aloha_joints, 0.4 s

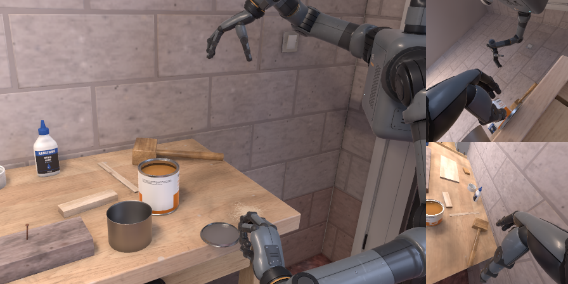R joints 85 58 -49 104 -110 95 -121, 534 -56 370, 0 0 -100, 100 0 0, 96, tips 17 -13 122, 29 106 123, 6 107 125, -18 107 121. L joints -17 25 32 86 133 -93 -110, 386 369 43, 64 -67 -38, -6 46 -89, 35, tips 17 -21 123, 26 -73 125, 6 -72 124, -13 -40 67. Torso joints 731. Camera 309 1091 551, 21 -91 -37, -97 -24 5
[-0.304, 0.435, 0.562, 1.493, 2.327, -1.630, -1.911, 0.36, 0.017, -0.021, 0.123, 0.026, -0.073, 0.125, 0.006, -0.072, 0.124, -0.013, -0.040, 0.067, 1.481, 1.017, -0.852, 1.811, -1.916, 1.653, -2.109, 1.00, 0.017, -0.013, 0.122, 0.029, 0.106, 0.123, 0.006, 0.107, 0.125, -0.018, 0.107, 0.121, 0.731]

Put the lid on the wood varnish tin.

[-0.229, 0.268, 0.618, 1.209, 2.498, -1.697, -2.004, 0.38, 0.017, -0.020, 0.124, 0.026, -0.074, 0.125, 0.006, -0.073, 0.124, -0.013, -0.040, 0.068, 1.481, 1.018, -0.852, 1.811, -1.916, 1.653, -2.109, 1.00, 0.017, -0.013, 0.122, 0.029, 0.106, 0.124, 0.006, 0.107, 0.125, -0.018, 0.107, 0.121, 0.731]
